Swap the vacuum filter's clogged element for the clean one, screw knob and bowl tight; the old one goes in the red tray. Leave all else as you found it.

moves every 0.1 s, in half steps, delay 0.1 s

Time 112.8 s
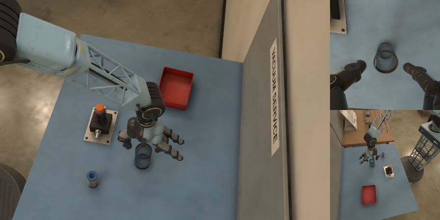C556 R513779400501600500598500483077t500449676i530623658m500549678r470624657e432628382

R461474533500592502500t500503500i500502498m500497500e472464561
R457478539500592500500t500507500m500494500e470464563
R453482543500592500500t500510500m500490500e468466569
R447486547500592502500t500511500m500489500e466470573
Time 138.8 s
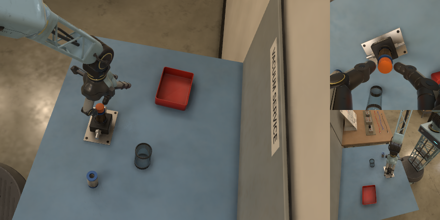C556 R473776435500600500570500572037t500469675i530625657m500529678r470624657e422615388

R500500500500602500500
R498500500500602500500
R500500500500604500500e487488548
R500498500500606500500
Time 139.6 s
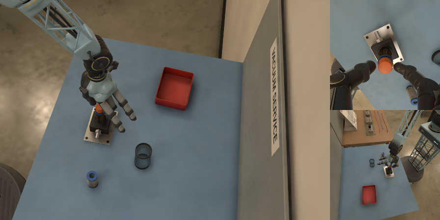C556 R473776436500600500568500426037t500469675i530625657m500529678r470624657e415610411

R500500500498610500500e483498552
R500500500498608500500
R500500498500608500500
R500500500500608500500
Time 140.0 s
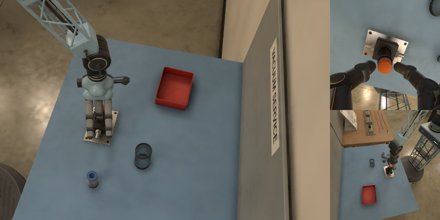C556 R473776436500600500500500400037t500469675i530625657m500529678r470624657e413610419

R500500500498608500500
R500500500498608500500
R498500500500608500500m500499500
R498500500500594500500t500504500m500495500
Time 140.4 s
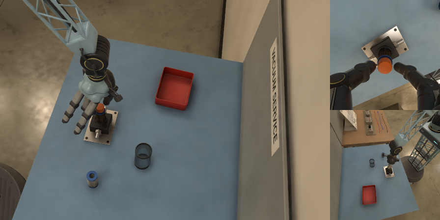C556 R473776436500600501419500441037t500469675i530625657m500529678r470624657e408611434

R500500500498576500500e487510536
R500500500498546500500t500504500m500495500
Rt500504500m500495500
Rt500504500
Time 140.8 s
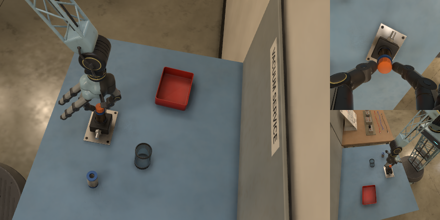C556 R473776436500600500403500475028t500473676i530625657m500524678r470624657e406613439

R500500500500498500500t500503499i500499501m500494498r500499501
R500500500500496500500t500508498i500493506m500486495r500494505
R500500500500472500500t500513495m500479491r500493506
R500500500500440500500i500492506m500479491r500492506
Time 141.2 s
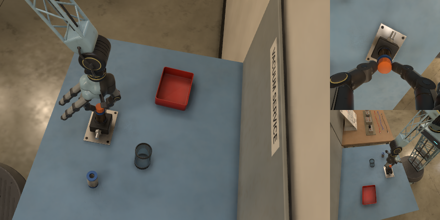C556 R473776436500600500404500471025t500474676i530621660m500522678r470621660e406613439

R500500500500414500500t500514495i500492506m500478491r500492506
R500498500500398500500i500492506m500478492r500492506
R500498500500392500500i500492505r500492505
R500498500502390500500i500492505r500492505
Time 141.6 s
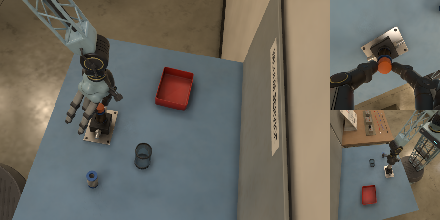C556 R473776436500600499452500412024t500475675i530611668m500522678r470611668e409610429

R500498500502390500500i500492505r500492505
R500498500500390500500i500492505r500492505e519496442
R500498500500390500500i500492505r500492505
R500498500500392500500
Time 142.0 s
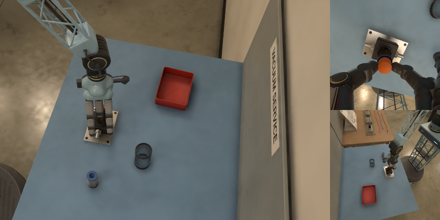C556 R473776436500600499525499403024t500475675i530602673m500522678r470602673e412610420

R500498500500392500500
R498498500502390502500
R498498500502390502500
R498498500500390500500e518508438
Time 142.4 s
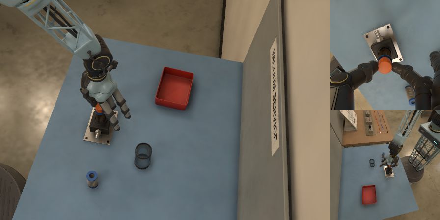C556 R473776436500600500593500463024t500475675i530598676m500522678r470598676e417610405

R498498500500392500500
R498498500500394502500
R498498500500394502500
R498498500502398500500
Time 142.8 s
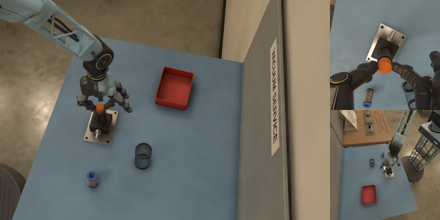C556 R473776436500600499590500544024t500475675i530598676m500522678r470598676e421613393

R498498500502400500500
R498498498500402500500
R498498498500402500500e515522444
R498498498500404500500
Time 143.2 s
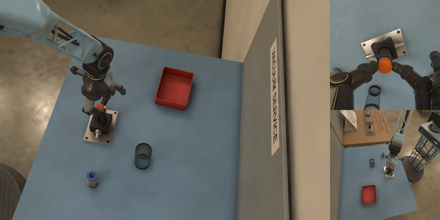C556 R473776436501600500535500594024t500475675i530598676m500522678r470598676e424617382

R498498498500404500500
R498498498498404500500e515528448
R498498498498406500500
R500498498500408500500
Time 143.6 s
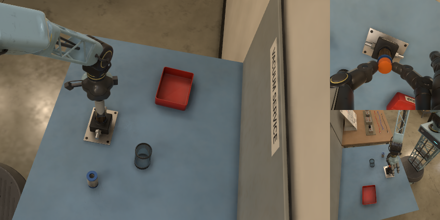C556 R473776436501600500472500596024t500475675i530598676m500522678r470598676e426621373

R500498498500410500500
R500496498500410500500
R500496498500410500500e509530458
R500498498498412500500
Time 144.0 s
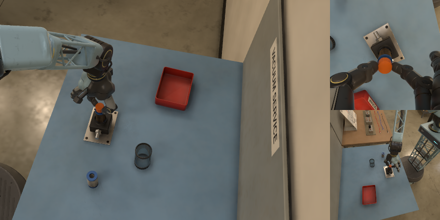C556 R473776436500600500412500548024t500475675i530598676m500522678r470598676e429629362

R500498500498416500500
R500498500500416500500e509530464
R500498498500414500500
R500498498500414500500
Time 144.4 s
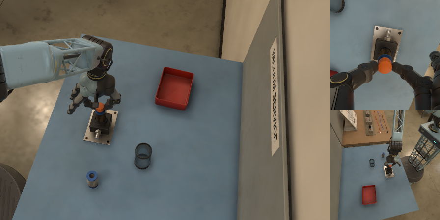C556 R473775435500600500401500484024t500475675i530598676m500522678r470598676e431635354

R500498500500418500500e505528470
R500498500500426500500
R500500498500444500500
R498500502500474500500
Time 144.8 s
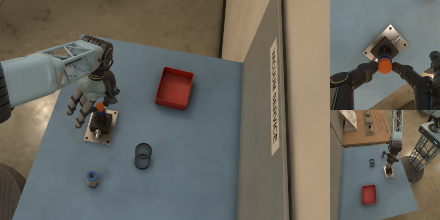C556 R473775435500600500424500435024t500475675i530598676m500522678r470598676e432640349

R498500500500494500500
hold
R500500500
R500494500500506500500
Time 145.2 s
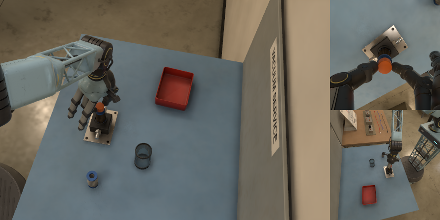C556 R473775435500600500426500433024t500475675i530598676m500522678r470598676e432640349

R500484500500514500500e494490498
R500470504500528500500e490478502
R500456510500548500500e484462514
R503462524500562500500e487460532
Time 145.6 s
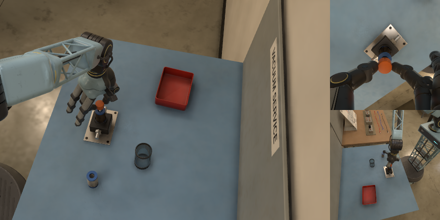C556 R473769436500600500413500451024t500475675i530598676m500522678r470598676e430635350

R505488542500566500500e503478550
R509518560500568500500e520498569
R512546576500570502500
R512562586500570500500
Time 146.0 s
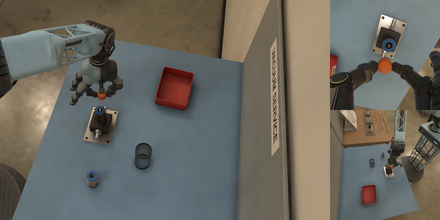C556 R475772449500600500400500501024t500475675i530598676m500522678r470598676e434634365

R512570588500570500500
R510574584500566500500e534544599
R510578576500562498500e530550591
R508580562500550498500
